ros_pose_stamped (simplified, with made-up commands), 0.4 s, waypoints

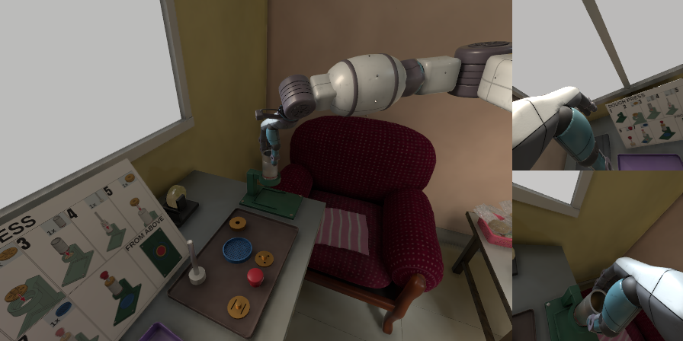R 528 -711 196, 1 1 -100, 40 -91 0, 44, tips 21 24 153, 34 89 155, 9 89 154. L 760 -53 504, 0 0 -100, -100 0 0, 119, tips 22 14 152, 30 -130 154, 6 -130 154. Camera 473 1 584, 12 -84 -53, -99 -14 -1
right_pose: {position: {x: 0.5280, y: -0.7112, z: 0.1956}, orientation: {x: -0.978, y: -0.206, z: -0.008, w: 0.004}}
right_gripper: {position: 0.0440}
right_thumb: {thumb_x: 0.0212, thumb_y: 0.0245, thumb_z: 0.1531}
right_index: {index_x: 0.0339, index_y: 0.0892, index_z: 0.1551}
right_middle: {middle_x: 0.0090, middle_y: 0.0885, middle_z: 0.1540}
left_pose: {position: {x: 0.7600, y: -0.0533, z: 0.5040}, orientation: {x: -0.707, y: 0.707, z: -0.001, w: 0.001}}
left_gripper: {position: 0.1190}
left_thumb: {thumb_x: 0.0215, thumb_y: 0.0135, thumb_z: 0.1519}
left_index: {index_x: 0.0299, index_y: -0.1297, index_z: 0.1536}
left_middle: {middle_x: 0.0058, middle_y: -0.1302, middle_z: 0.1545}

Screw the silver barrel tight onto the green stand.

right_pose: {position: {x: 0.5291, y: -0.7113, z: 0.1954}, orientation: {x: -0.986, y: 0.169, z: 0.000, w: 0.001}}
right_gripper: {position: 0.0292}
right_thumb: {thumb_x: 0.0239, thumb_y: 0.0485, thumb_z: 0.1479}
right_index: {index_x: 0.0322, index_y: 0.0768, index_z: 0.1525}
right_middle: {middle_x: 0.0088, middle_y: 0.0791, middle_z: 0.1511}
left_pose: {position: {x: 0.7608, y: -0.0535, z: 0.5035}, orientation: {x: -0.707, y: 0.707, z: -0.001, w: 0.001}}
